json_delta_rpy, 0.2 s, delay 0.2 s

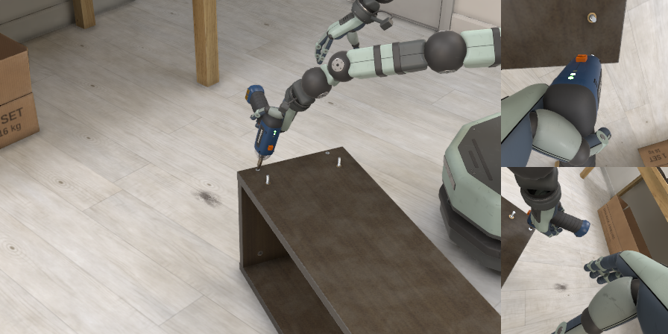R 560 -13 537, 0 0 -100, 100 0 0, 81, tips 13 -10 103, 18 89 104, 3 90 105, -11 90 102. L 765 90 431, 89 -39 -22, 28 11 95, 18, tips 23 -25 101, 14 -57 103, 3 -53 102, -10 -58 102. Camera 784 1824 1456, 0 -83 -56, -100 1 -1

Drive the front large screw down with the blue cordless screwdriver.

{"right": {"position": {"x": 0.5, "y": 0.3, "z": -0.6}}, "left": {"position": {"x": 0.1, "y": 0.7, "z": 18.9}, "grip": 0.03, "thumb": {"thumb_x": -0.9, "thumb_y": 6.8, "thumb_z": 3.9}, "index": {"index_x": 0.2, "index_y": -3.7, "index_z": 1.9}}}
